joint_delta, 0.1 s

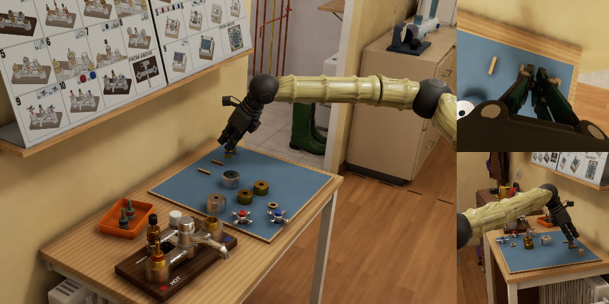R joints 118 62 65 85 82 69 -137, 887 -581 83, 47 -17 -87, -35 -94 0, 7. Torso joints 461. Base. Camera 577 797 781, 19 -87 -46, -97 -23 3

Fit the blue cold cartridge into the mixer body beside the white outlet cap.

R519486501530499524539493 B500500500
